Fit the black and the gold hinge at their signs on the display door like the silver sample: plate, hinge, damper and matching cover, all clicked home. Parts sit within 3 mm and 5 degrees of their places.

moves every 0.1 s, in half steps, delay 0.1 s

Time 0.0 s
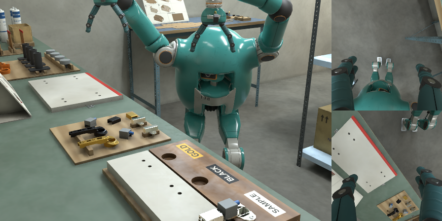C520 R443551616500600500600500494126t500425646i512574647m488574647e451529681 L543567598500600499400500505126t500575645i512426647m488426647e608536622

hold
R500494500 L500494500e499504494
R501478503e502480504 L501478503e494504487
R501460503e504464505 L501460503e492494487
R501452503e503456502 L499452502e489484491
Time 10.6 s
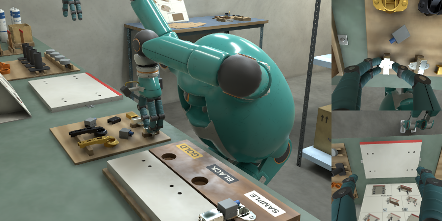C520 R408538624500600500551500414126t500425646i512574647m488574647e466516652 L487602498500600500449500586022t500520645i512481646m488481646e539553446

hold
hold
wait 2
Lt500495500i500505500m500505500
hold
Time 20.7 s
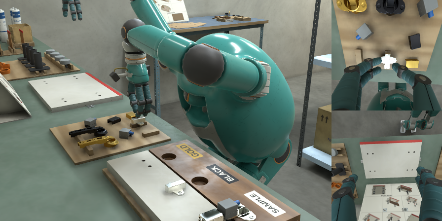C520 R408538623501600500551500414126t500425646i512574647m488574647e466516652 L477597516500600499450500586022t500520645i512481646m488481646e520549456

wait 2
L500502500
L498506499
L496508499
L496510499
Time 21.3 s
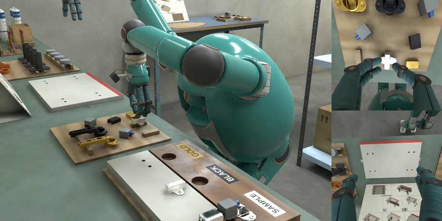C520 R408538624501600500551500414126t500425646i512574647m488574647e466516652 L477598516500600500450500586022t500520645i512481646m488481646e520549456

L497510501
L499510502
L499508502
L500508500
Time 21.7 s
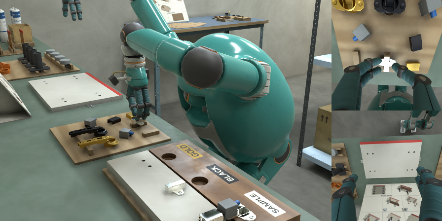C520 R408538623501600500551500414126t500425646i512574647m488574647e466516652 L477600516500600500450500586022t500520645i512481646m488481646e519550456

L500510500
L500510500
L500510500
L500510500
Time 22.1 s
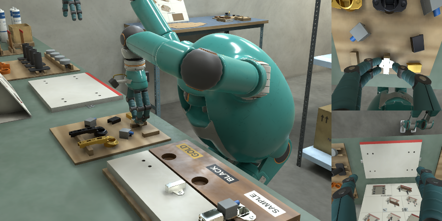C520 R408538623501600500551500414126t500425646i512574647m488574647e466516652 L477602516500600500450500586022t500520645i512481646m488481646e519551456

L500500500
Lt500501501
hold
hold
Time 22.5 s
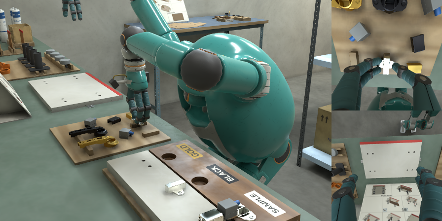C520 R408538623501600500551500414126t500425646i512574647m488574647e466516652 L477602516500600500450500586022t500520645i512481646m488481646e519552456

hold
hold
Lt500495500i500504500m500504500
hold
Lt500494500i500504500m500504500
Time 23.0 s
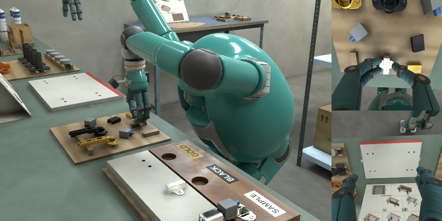C520 R408538624501600500551500414126t500425646i512574647m488574647e466516652 L477602516500600500450500586019t500519646i512483646m488482646e519552456

Lt500495500i500504500m500504500
Lt500495500i500504500m500504500
Lt500494500i500502500m500505500
Lt500497498i500502499m500502499
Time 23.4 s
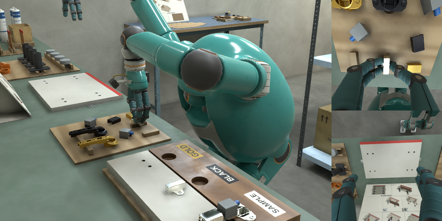C520 R408538624501600500551500414126t500425646i512574647m488574647e466516652 L477602516500600500450500586011t500514646i512485647m488485647e519552456

Lt500493497i500505498m500505498
Lt500489494i500509496m500508496
Lt500488495m500509497
L500496500i500509497m500509497
L501478498
L501456496
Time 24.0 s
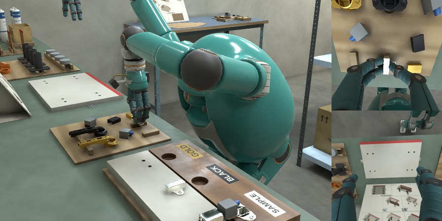C520 R408538624501600500551500414126t500425646i512574647m488574647e466516652 L477602516500600500450500586009t500513645i512486646m488486646e519552456

L503438485
L505430467
L507442438
L511464414
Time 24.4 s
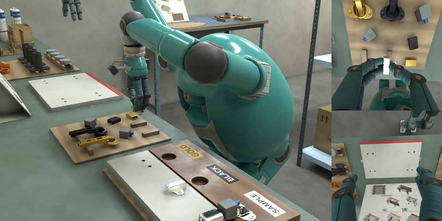C520 R408538624501600500551500414126t500425646i512574647m488574647e466516652 L477590512500600500450500586009t500513645i512486646m488486646e522547455

L515484390e576506461
L517496377
L519500373
L518500371
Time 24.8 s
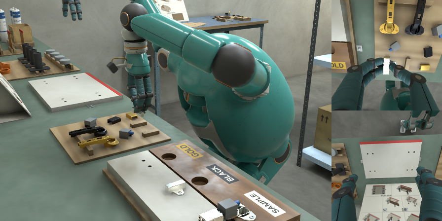C520 R408538623501600500551500414126t500425646i512574647m488574647e466516652 L480585490500600500450500586009t500513645i512486646m488486646e538548448

L518500371
L519504373
L515516383e547512490
L513526401e538508494
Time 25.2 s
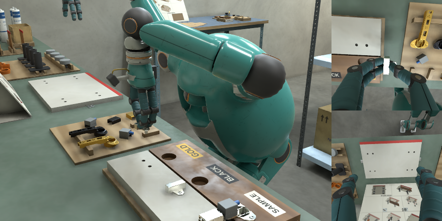C520 R408538623501600500551500414126t500425646i512574647m488574647e466516652 L485585462500600500450500586009t500513645i512486646m488486646e552553443

L511534426
L508536452
L502530475
L499520490
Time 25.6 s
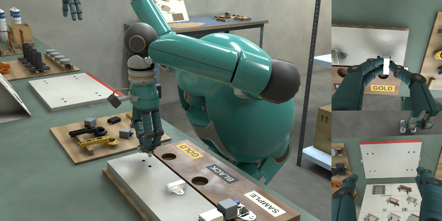C520 R408538623500600500551500414126t500425646i512574647m488574647e466516652 L487592445500600500450500586009t500513645i512486646m488486646e558555441

L501510498
hold
hold
L499500502500502500500
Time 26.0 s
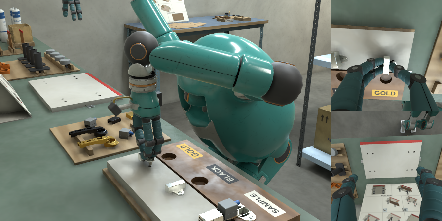C520 R408538624501600500551500414126t500425646i512574647m488574647e466516652 L488595444500600500450501586009t500513645i512486646m488486646e559556441

hold
hold
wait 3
L498502499
L497506498
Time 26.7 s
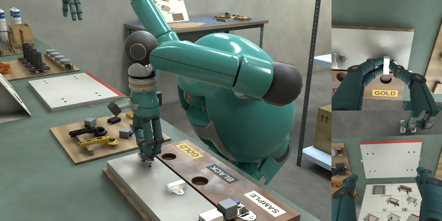C520 R408538623501600500551500414126t500425646i512574647m488574647e466516652 L487595444500600500450501587009t500513645i512486646m488486646e559556441

L497508498
L498508499
L500508500
L500510500
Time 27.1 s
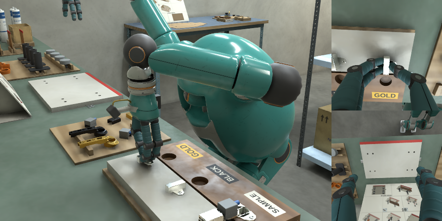C520 R408538624501600500551500414126t500425646i512574647m488574647e466516652 L487597443500600500451500587009t500513645i512486646m488486646e559556441

L500508500
hold
hold
L500506500t500483492i500514494m500514494
L500516500t500479489i500517492m500517492
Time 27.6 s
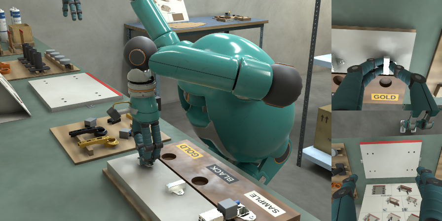C520 R408538623501600500551500414126t500425646i512574647m488574647e466516652 L487598443500600500450501587009t500513645i512486646m488486646e559557441

L500522500t500478489i500518492
L500528500m500517492
L500536500t500478488i500517493m500517493
L499540497
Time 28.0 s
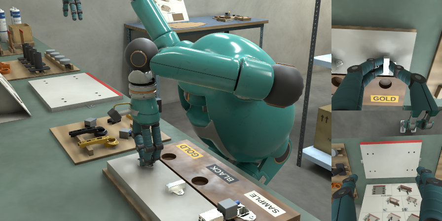C520 R408538624500600500551500414126t500425646i512574647m488574647e466516652 L487599444499600499450500587008t500512645i512486646m488486646e560557441

L499542497
L499540497
L499528497
L499516497
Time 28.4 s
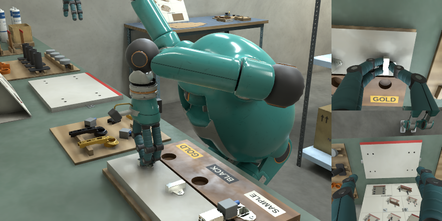C520 R408538624500600500551499414126t500425646i512574647m488574647e466516652 L487599444499600499450500587008t500511644i512486645m488486645e560557441

L499506497
L499500497
L500498500
hold
hold
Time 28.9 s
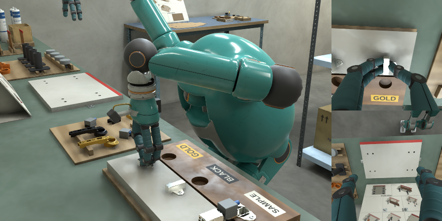C520 R408538624501600500551500414126t500425646i512574647m488574647e466516652 L487599444500600500450501587008t500512644i512486646m488487646e559557441

L498500499t500489495i500509497m500509497
Lt500499500i500501500m500501500
Lt500501500i500499500m500499500
Lt500502500i500497500m500497500
L500500500t500503500i500496500m500496500
L500496500t500508500i500492500m500493500
L500478500t500510500i500494500
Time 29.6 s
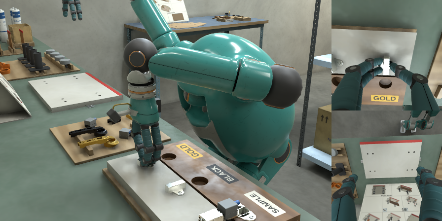C520 R408538623501600500551500414126t500425646i512574647m488574647e466516652 L487599443500600500450501587016t500516645i512483646m488483646e559557441

L498460503t500507500
L491450511
L480450523m500499500
L465466542e457480510
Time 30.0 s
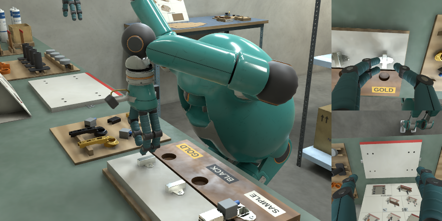C520 R408538623500600500551500414126t500425646i512574647m488574647e466516652 L485590445500600500450500587029t500524645i512478646m488478646e557556441

L450486561e446484512
L437498578
L427502589
L421502594e413480534
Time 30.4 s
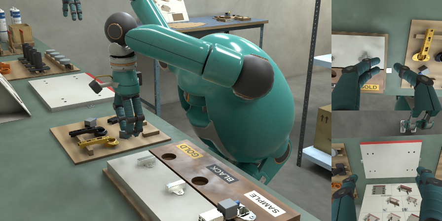C520 R408538623500600500551500414126t500425646i512574647m488574647e466516652 L474587459500600500450501587029t500524645i512477646m488477646e545553444

L421502594e416478540
L423500595e414484546
L424504594502502501500e414492551
L429514585
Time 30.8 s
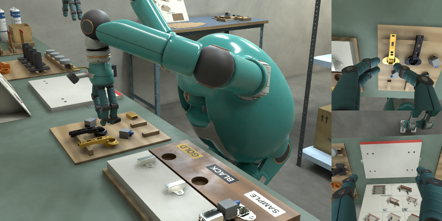C520 R408538624501600500551500414126t500425646i512574647m488574647e466516652 L457587480501600500451501587029t500524645i512477646m488477646e525549453

L438528576
L454538556
L470540538
L485534519
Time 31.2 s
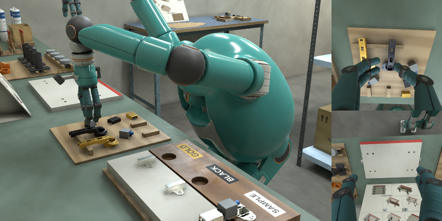C520 R408538624501600500551500414126t500425646i512574647m488574647e466516652 L444593494501600500451501587029t500524645i512477646m488477646e510551463

L493524507
L499512502
hold
hold
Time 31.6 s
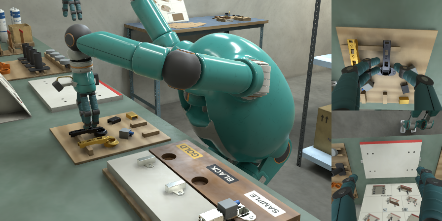C520 R408538623501600500551500414126t500425646i512574647m488574647e466516652 L443598496500600500451500587029t500524645i512477646m488477646e508553464

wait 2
L497510498
L496518495
L498522496
L500518500
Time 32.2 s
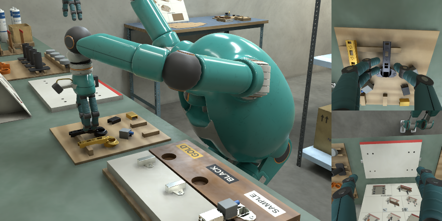C520 R408538624501600500551500414126t500425646i512574647m488574647e466516652 L442600496500600500451500587029t500524645i512477646m488477646e508554463

L500510500
hold
hold
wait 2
Lt500493500i500507500m500508500
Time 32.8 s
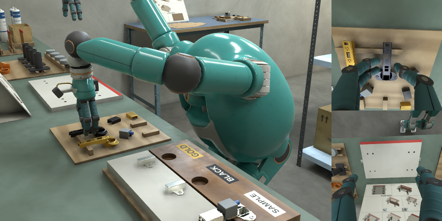C520 R408538623501600500551500414126t500425646i512574647m488574647e466516652 L442602496500600500451500587029t500524645i512477646m488477646e508555463

Lt500489500i500511500m500511500
Lt500490500i500510500m500510500
Lt500497499i500503499m500503499
L500502500t500492496i500505497m500506497
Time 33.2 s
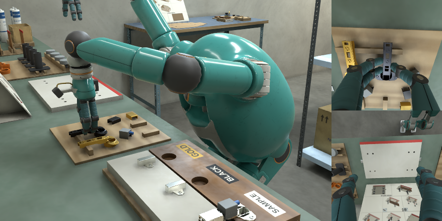C520 R408538624501600500551500414126t500425646i512574647m488574647e466516652 L442602496500600500451500587015t500517646i512485647m488485647e508555463

L500502500t500486493i500510495m500510495
L500490500
L501470498t500486494i500511496m500511496
L506446494
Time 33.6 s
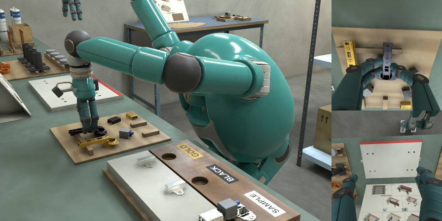C520 R408538623501600500551500414126t500425646i512574647m488574647e466516652 L442600495500600500451500587013t500515644i512485646m488485646e508555463

L514428483
L529432467
L546452444e549474470
L564474425499500497500e574472458
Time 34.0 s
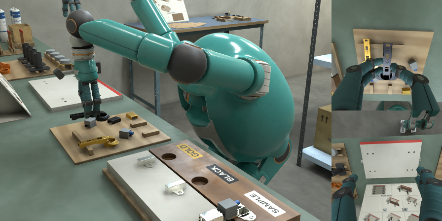C520 R408538624501600500551500414126t500425646i512574647m488574647e466516652 L447587490500600500451500587013t500515644i512485646m488486646e511549462

L576490411e585482451
L583498404e592498448
L584500402501500498500e591508452
L583500399499500497500e591512460
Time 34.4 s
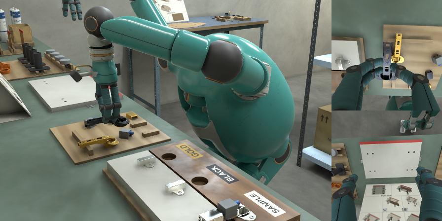C520 R408538623501600500551500414126t500425646i512574647m488574647e466516652 L464585471501600500451500587013t500515644i512485646m488486646e529546452

L583498399499500497500e590510469
L585500400
L585500400499500497500
L584500402
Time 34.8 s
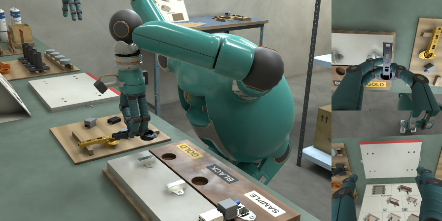C520 R408538623501600500551500414126t500425646i512574647m488574647e466516652 L482585449502600500451501587013t500515644i512485646m488486646e550549444

L582500401499498497500
L580506404
L573516414499500497500
L560524432
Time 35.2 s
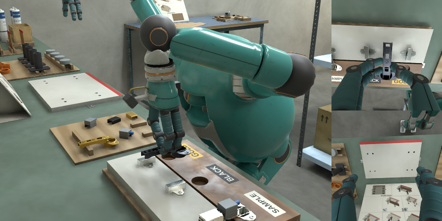C520 R408538623501600500551500414126t500425646i512574647m488574647e466516652 L500586428503600500450501587013t500515644i512485646m488486646e565552442

L542530451
L524528470498500499500
L510522485
L502514497
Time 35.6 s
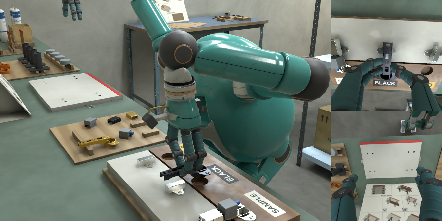C520 R408538623501600500551500414126t500425646i512574647m488574647e466516652 L509592419504600500451502587013t500515644i512485646m488486646e573554442

L500506500
hold
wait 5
L502502501499500502500
L504506501
